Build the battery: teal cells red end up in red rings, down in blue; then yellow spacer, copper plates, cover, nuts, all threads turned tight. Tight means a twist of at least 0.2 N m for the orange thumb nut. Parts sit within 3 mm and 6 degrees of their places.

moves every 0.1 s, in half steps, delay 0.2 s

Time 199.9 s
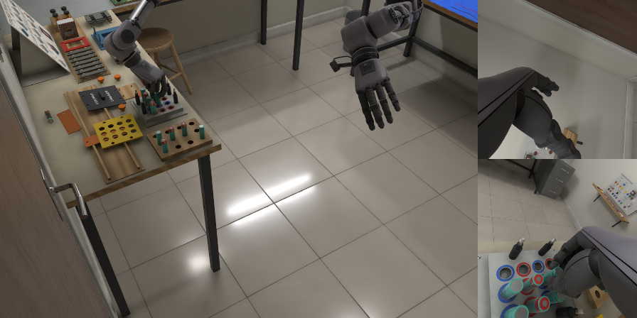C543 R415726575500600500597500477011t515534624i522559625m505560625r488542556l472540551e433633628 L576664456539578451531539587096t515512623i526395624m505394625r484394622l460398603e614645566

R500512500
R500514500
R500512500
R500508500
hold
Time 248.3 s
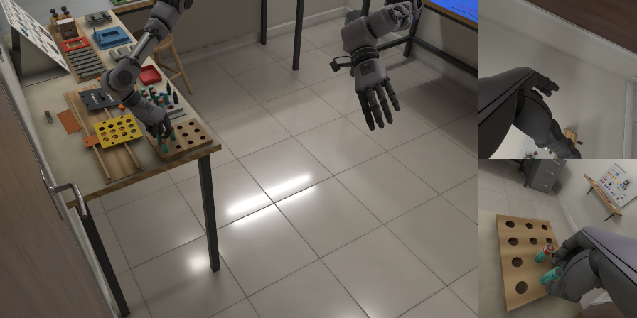C543 R424730522500600500597500477027t515526624i522568626m505568625r489540566l473538559e444635572 L576664456539578451531539587096t515512623i526395624m505394625r484394622l460398603e614645566

Rt500505500i499494500m500495500
Rt500504500i499495500m500495500
Rt500504500m500496500
Rt500503499i500497499m500498499
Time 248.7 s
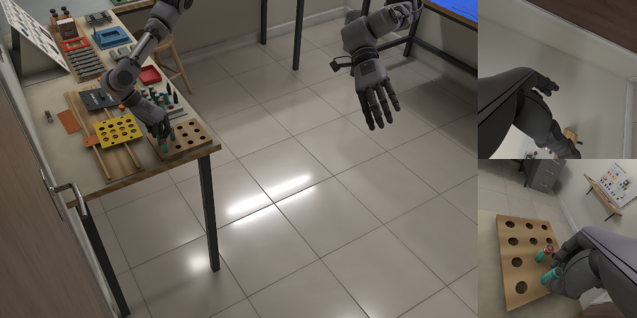C543 R424730522500600500597500477016t515531624i522561626m505562625r489540566l473538559e444635572 L576664456539578451531539587096t515512623i526395624m505394625r484394622l460398603e614645566

Rt501509497i500495498m500497498r500500498l500500498
Rt502515495i499492497m500494497r500500497
R500494500t502515495i499492497m500493497l500500497
R500482500t501509497i500494498m500495498r500500497
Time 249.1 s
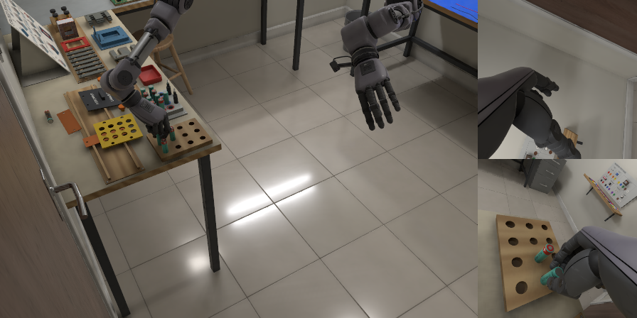C543 R424730522500600500597500477012t515533624i522560625m505561625r489540565l473538558e444635572 L576664456539578451531539587096t515512623i526395624m505394625r484394622l460398603e614645566

R500464500500502500500r500500497l500500498
R500444500500504500500l500500498
R498430504500508500500t501511497r500500497l500500498
R497420510500512500500t501512496i499493498m500494498l500501498
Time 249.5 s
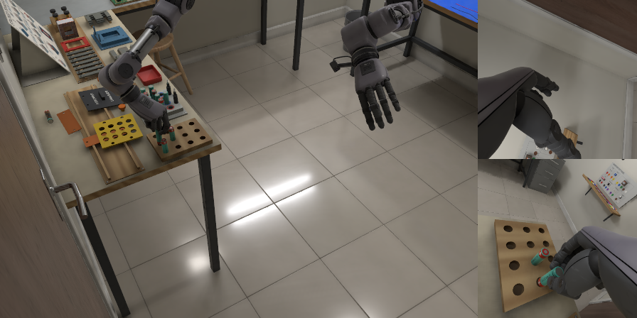C543 R424722522500600500597500475011t515534624i522559625m505560625r489540561l473538555e444639581 L576664456539578451531539587096t515512623i526395624m505394625r484394622l460398603e614645566

R494430532500516500500t501514496i499492498r500501497l500501498
R491450562499518498500t501515495i499492497m500493497l500501498
R488472588499516498500r500501498l500501498
R486490602500516497500r500501498
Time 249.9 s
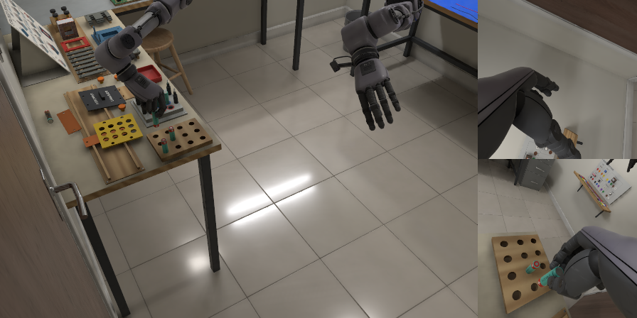C543 R423707529499600500594501465011t515534624i521559625m505560625r488541558l473539553e440641601 L576664456539578451531539587096t515512623i526395624m505394625r484394622l460398603e614645566

R484500606500516497500
R484500609500518500500
R484500606500516500500
R484500606499516498500
